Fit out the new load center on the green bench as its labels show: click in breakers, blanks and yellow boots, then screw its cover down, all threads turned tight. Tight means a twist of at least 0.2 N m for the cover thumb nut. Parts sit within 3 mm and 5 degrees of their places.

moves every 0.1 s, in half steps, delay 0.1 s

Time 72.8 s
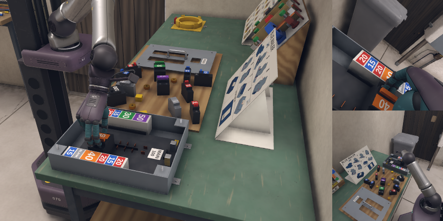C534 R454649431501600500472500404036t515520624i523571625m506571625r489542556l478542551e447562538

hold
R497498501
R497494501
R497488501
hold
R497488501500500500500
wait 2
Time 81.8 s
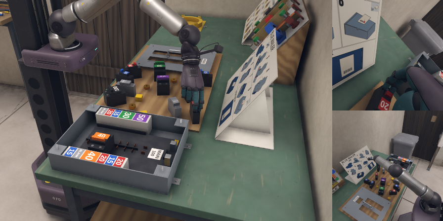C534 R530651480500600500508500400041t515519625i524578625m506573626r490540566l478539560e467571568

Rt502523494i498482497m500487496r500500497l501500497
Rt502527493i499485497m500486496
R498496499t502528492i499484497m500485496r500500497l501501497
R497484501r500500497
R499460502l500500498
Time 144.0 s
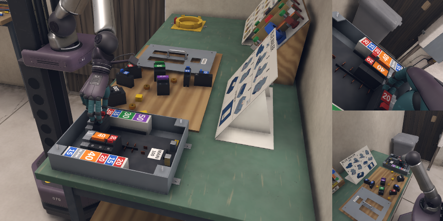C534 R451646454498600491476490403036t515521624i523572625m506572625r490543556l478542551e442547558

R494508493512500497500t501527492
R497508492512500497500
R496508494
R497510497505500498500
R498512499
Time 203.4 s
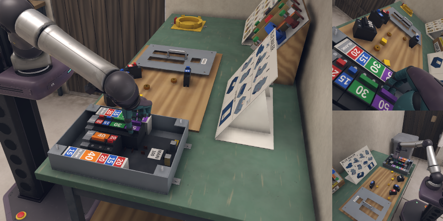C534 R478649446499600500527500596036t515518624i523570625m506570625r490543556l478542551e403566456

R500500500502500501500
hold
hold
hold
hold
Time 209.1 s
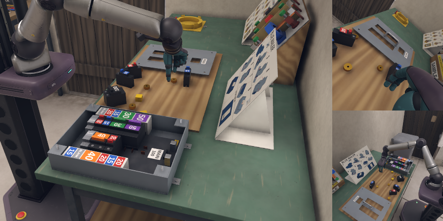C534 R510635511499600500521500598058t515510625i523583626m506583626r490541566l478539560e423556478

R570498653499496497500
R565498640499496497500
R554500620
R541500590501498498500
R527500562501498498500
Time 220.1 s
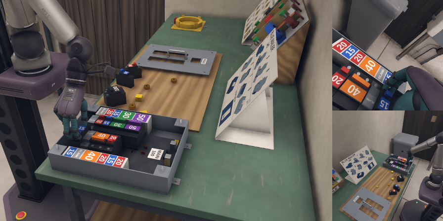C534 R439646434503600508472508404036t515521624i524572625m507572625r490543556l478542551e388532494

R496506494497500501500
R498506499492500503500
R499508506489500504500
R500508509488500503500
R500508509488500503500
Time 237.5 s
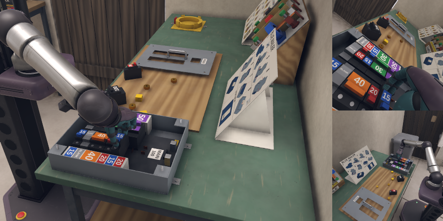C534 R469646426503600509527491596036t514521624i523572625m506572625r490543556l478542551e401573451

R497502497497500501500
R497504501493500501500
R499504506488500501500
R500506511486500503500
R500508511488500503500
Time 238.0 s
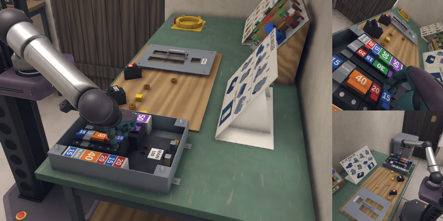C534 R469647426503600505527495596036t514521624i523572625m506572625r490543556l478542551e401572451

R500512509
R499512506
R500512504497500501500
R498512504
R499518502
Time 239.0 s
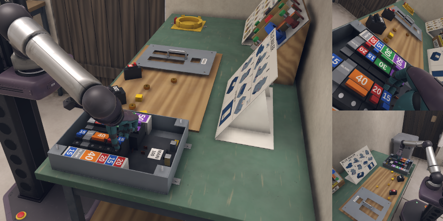C534 R469649427501600499527500596036t514521624i523572625m506572625r490543556l478542551e402570453

R498544499
R501500498500500500500
R500500500
hold
hold
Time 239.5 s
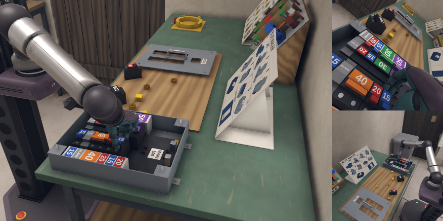C534 R470649427501600500527500596036t514521624i523572625m506572625r490543556l478542551e402570453

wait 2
R497492501500500500500
R497486501
R497484501
hold
Ri499486497
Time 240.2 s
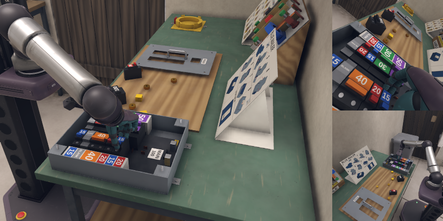C534 R469649427501600500527500596036t514521624i523573625m506573625r490543556l478542551e402570453

hold
hold
R498496504
hold
hold
hold
R499498502
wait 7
Rt502522494i499489497m500488496
R499492502t501509499i499496500m500495499
R497486501t500499500i500501500m500501500
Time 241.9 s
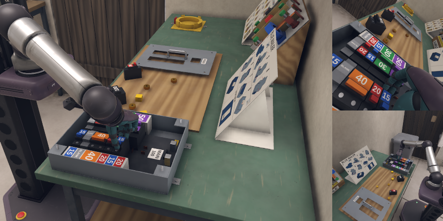C534 R470649427501600500527500596036t514521624i524572625m506573625r490543556l478542551e402570453

Rt500497500i500503500m500503500
Rt500496500i500505500m500505500
R497494503t500489499i500511499m500511499r500500503l500500502
Rt500491500i500508500m500508500r500499504l501498505
Rt500494500r501496505l501497506
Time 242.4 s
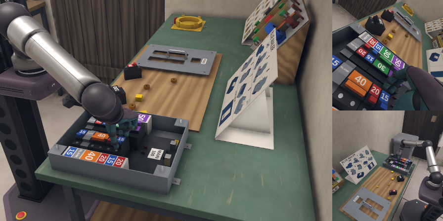C534 R469647426501600500527500596049t514515624i524579626m506579626r490543557l478542551e401569453

Rt501499500r500498505l500499503
Ri500499500r500500504l500500502
Rm500499500r500501503l500500502
Rr500500502
Rr500500502
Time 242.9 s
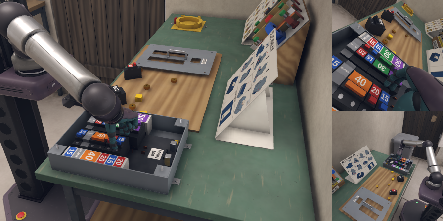C534 R469647427501600500527500596058t515510624i524583626m506584626r490541564l478540558e401569453

R499498502l501500501
R499494502r500500501
R499484502
R500470504500502500500l500499501
R505458513500504500500
R513450525500510500500
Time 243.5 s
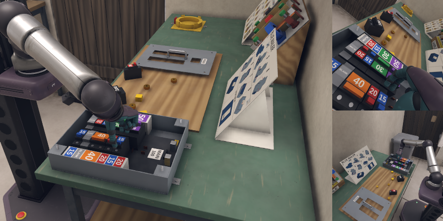C534 R469644427501600500528500596058t515510624i524583626m506583626r490541566l479539559e401568454

R530456550500520500500
R548464576500530500500
R564474609500536500500
R572482634500542500500
R570486653500544500500
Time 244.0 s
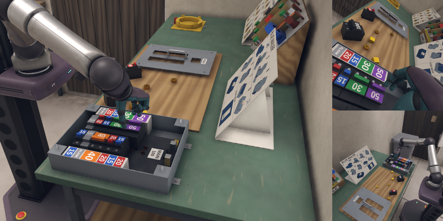C534 R479637441501600500545500590058t515510624i524583626m506583626r490540566l478539560e400559460

R565490662501544498500
R552494665501544498500
R541496665501544498500
R526496664500544500500
R514496661500544500500
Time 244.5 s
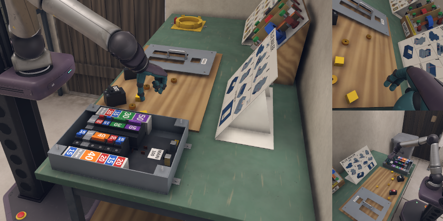C534 R492635475500600500571500570058t515510624i524583626m506583626r490540566l478539560e400545476

R501498662500544500500
R489498659501544498500
R476498660501542498500
R463498659500540500500
R450500659500532500500
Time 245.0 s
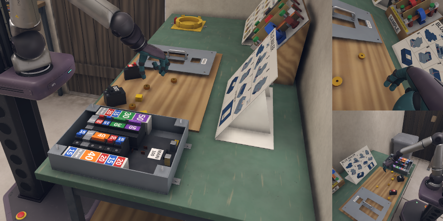C534 R491635510500600500590500544058t515510624i524583626m506583626r490540566l478539560e397533497

R439498659500524500500
R426498653
R417498649
R418500632
R424500613
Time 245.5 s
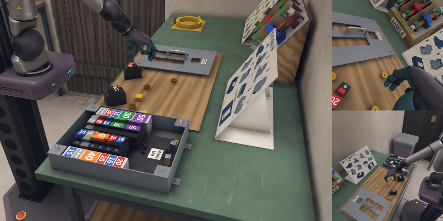C534 R477635543500600499595500532058t515510624i524583626m506583626r490540566l478539560e387527518

R440498583
R458498556
R476498529
hold
hold
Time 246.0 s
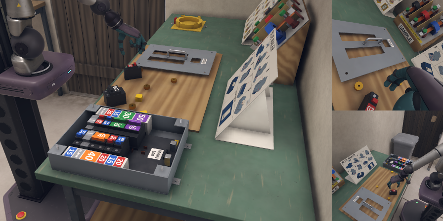C534 R467635558500600499595500532058t515510624i524583626m506583626r490540566l478539560e379526524

hold
R498500499
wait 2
R498516499
R497532497501500498500
R497544497
R497548497
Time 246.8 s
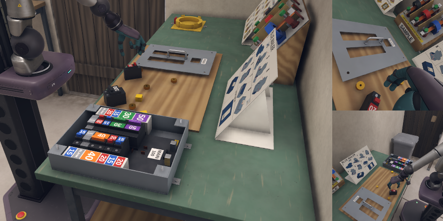C534 R467638558500600500595500532058t515510624i524583626m506583626r490540566l478539560e381526524

R497554497
R499556497
R499548497
R499534497
hold
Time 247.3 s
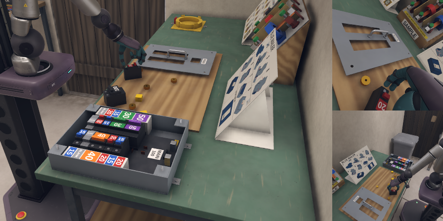C534 R467649558500600500595500532058t515510624i524583626m506583626r490540566l478539560e391527528

R499506497
hold
hold
hold
Rt500513500i500488500m500488500
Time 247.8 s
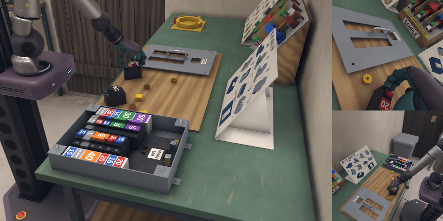C534 R467651558501600500595499532058t515510624i524583626m506583625r490540566l478539560e393528530

hold
Rt500512501i500488500m500488500
Rt500502501
Rt500504499i499497499m500497499
Rt501516496i499492498m499493497r500500497l501501498
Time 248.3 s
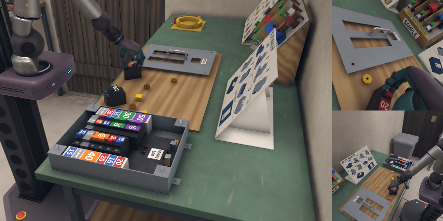C534 R467651558501600500595500532039t515519625i524572626m507573626r490540566l478539560e393528530

Rt502527492i498487496m499488495
Rt503528492i499486496m499487495r500500497l501500497
R496494498t503529492i498484496m500485495r500500497l501500497
R496482498
R499460497r500500497l500500498
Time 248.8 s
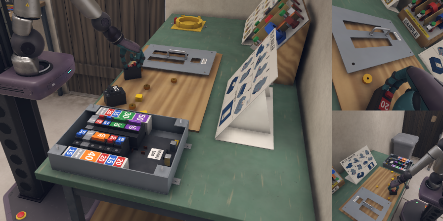C534 R467651558500600500595500532036t515520624i524572625m506572625r490540562l479539556e393528530

R499436497r500500497l500500498
R499418497
R498408499r500501497l500501498
R497410501500500500500
R497424503
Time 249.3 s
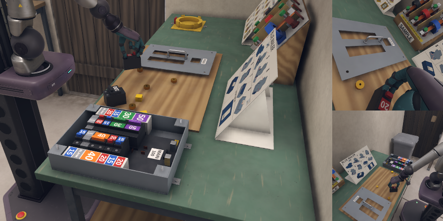C534 R467636557501600500595499531036t515520624i523571625m506571625r490541558l479540553e382526523

R497444501r499501499l500501498
hold
hold
Rr500502499
hold
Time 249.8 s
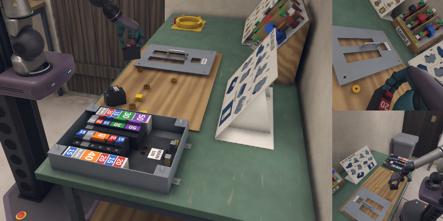C534 R467628558500600500595500531036t515520624i523571625m506571625r490542556l478541551e372526525

R498498499
R499496497
R503490488500506500500
R509482475500516500500
R519480452500532500500
R528482425500546500500
R540486393500558500500
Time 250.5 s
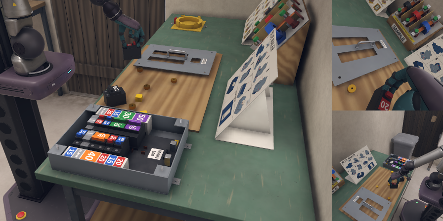C534 R469625554500600500597500524036t515520624i523571625m506571625r490543556l478541551e371526525

R547490368500566500500
R548492351500570500500
R546494341499570497500
R541496337498570499500
R536496334498570499500
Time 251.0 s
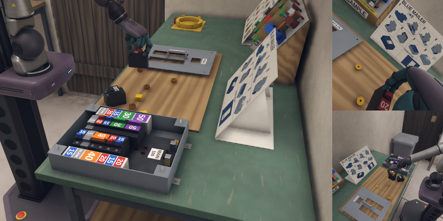C534 R478624527500600500597500477036t515520624i523571625m506571625r490543556l478541551e375526524

R527498335498570499500
R520498334498570499500
R514498334498570499500
R510498334500570500500
R501500332500570500500
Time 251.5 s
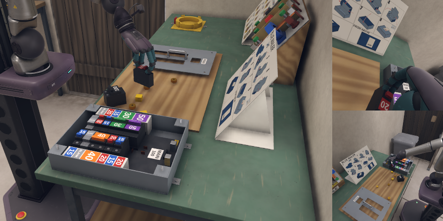C534 R484623492500600500573500432036t515520624i523571625m506571625r490543556l478541551e386527518

R494504334498570499500
R488508333498570499500
R481512334498570499500e565526448
R476514336498570499500e565532441
R470516340500570500500
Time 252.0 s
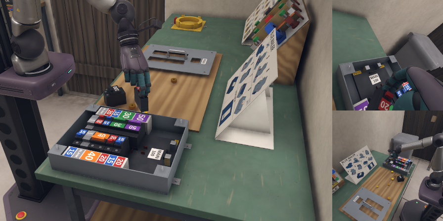C534 R484625457500600500530500404036t515520624i523571625m506571625r490543556l478541551e399530509

R469514357500568500500
R472512381500564500500
R477508413497552501500
R484506443497536501500
R489502471498520499500
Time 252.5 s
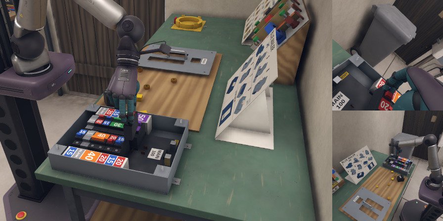C534 R478628428500600500481500402036t515520624i523571625m506571625r490543556l478541551e412538498

hold
Rt502529491i499485497m499487496
hold
hold
hold
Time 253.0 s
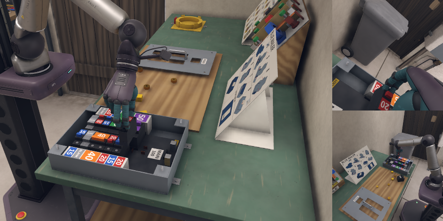C534 R477628424500600500473500404036t515521624i524572626m506572625r490543556l478541551e414540496

R498498499
hold
R497498497
hold
hold
hold
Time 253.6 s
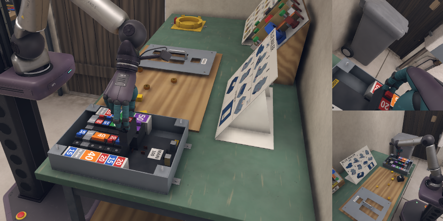C534 R476629423500600500473500404036t515521624i524572626m506572625r490543556l478541551e414540496

R499516502504500500500
R498534499507500499500
R497552497510500498500
R495558496511500496500
R495562498510500498500
R493556501508500497500
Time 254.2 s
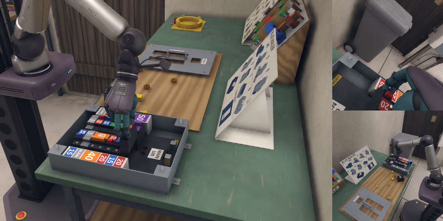C534 R477636423501600504473505404036t515521624i524572626m506572625r490543556l478541551e416542493

R495538502
R497518503
hold
hold
hold
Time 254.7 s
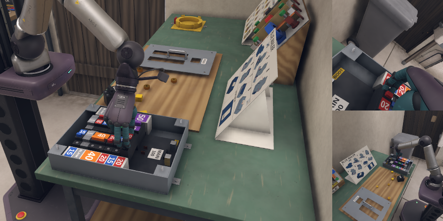C534 R476644423503600508473508404036t515521624i524572626m506572625r490543556l478541551e417544491

R497500501e499502493
R497504503500502500500e501504494
R497510503500504500500e503506493
R497512503
R496510498
R496506494
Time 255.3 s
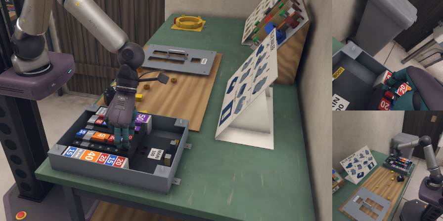C534 R476646424503600508472508404036t515521624i524572626m506572625r490543556l478541551e418545490

R494504493497500501500
R496504498493500501500
R499504506490500502500
R502506510488500503500
R502508510488500503500
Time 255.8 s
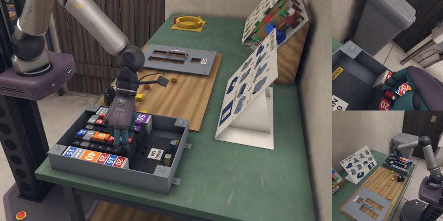C534 R475647423502600505471505404036t515520624i524571626m506572625r490543556l478541551e419545491

R500512509
R499512506
R498512504
R497516501
R497520501
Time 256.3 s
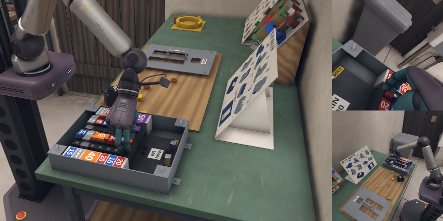C534 R476649424500600499471499404036t514521624i524571626m506572625r490543556l478541551e421546493

R497524501
R497530501
R497534503i498485496m500485495
R498538504
R498542504
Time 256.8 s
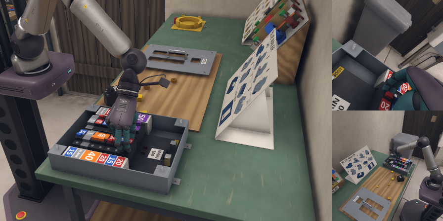C534 R476649424501600499471499404036t514520624i524571626m506571625r490543556l478541551e422546493

R498546504
R498552504
R502502496500500500500
hold
hold
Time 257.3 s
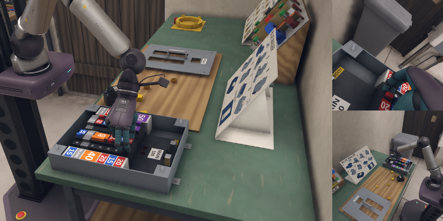C534 R476649424502600499471500404036t514519624i523570625m506571625r490543556l478541551e422546493

hold
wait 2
R503494499
R501486498
R501484498
hold
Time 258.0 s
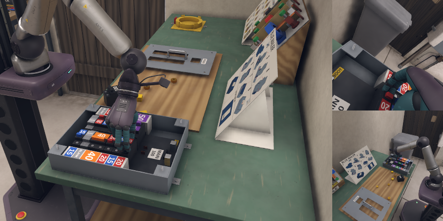C534 R476649424501600499471500404036t513519624i523570625m506570625r490543556l478541551e422546493

hold
hold
R497498501500500500500
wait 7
Rt502521496i499490498m499490497
R501492498t501506499i500497499m500497499
R503486497t500499500i500501500m500501500
Rt500497500i500504500m500503500
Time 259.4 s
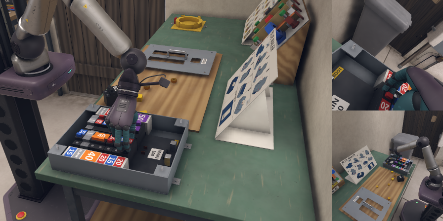C534 R476649424501600499471500404037t514518624i523570625m506571625r490543556l478541551e422546493

Rt500496500i500506500m500506500
R497496501t501490500i500512500m500512500r500500503l501498503
Rt501493500r500498506l500498505
Rt501497500i500506500m500506500r500496505l500499504
Rr500498505l500499505
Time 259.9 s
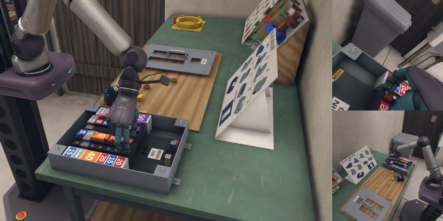C534 R476647424501600499471500404058t514509624i523582626m506582625r490543559l479540553e421545493

Rr500501503
Rr500501503l501500504
Rr500500502l501500502
hold
R498496499r500499501
R498492499
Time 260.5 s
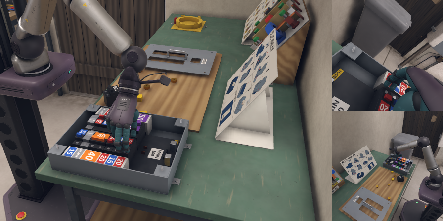C534 R476647424501600499471500404059t515510624i523583625m506584625r490541565l479539559e421545493

R497482501
R498470504
R499456513498498499500
R500452526
R499456552500496500500
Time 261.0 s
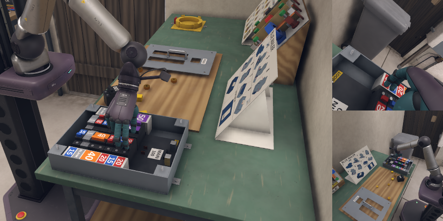C534 R476643424501600499471499404059t515510624i523583625m506584625r490540566l479539560e419544495

R499466578500494500500
R500476609500494500500
R499482631500494500500
R500488644502492501500e469470552
R499492650502492501500e468474547
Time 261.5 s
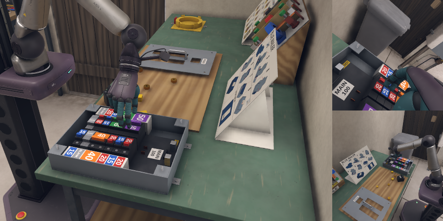C534 R477636442501600498475499403059t515510624i523583625m506584625r490540566l479539560e414537505

R499494652502492501500
R498498654502492501500
R498504654502492501500
R498514654502492501500
R499530650502494501500
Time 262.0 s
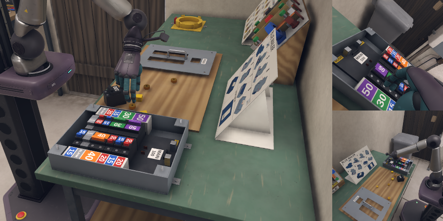C534 R477635475501600499481499402059t515510624i523583625m506584625r490540566l479539560e408533515

R500544644502494501500
R499552626501494503500
R498550604500492500500
R496540573e528514515
R496526549
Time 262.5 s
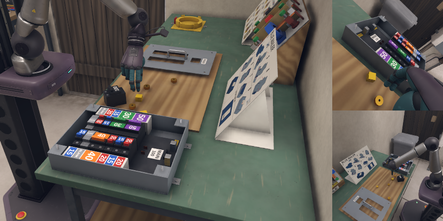C534 R478644504500600499486499401059t515510624i523583625m506584625r490540566l479539560e413534522

R496514524502498501500
hold
hold
hold
hold
hold
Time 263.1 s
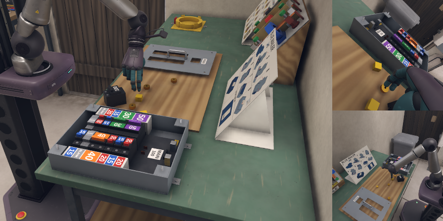C534 R478648510500600500488500401059t515510624i523583625m506584625r490540566l479539560e415536523

R499498497
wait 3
R496516498t500506500i500495500m500495500
R496532498
R496544498i500495500m500495500
R496546498t500504500i500496500m500495500
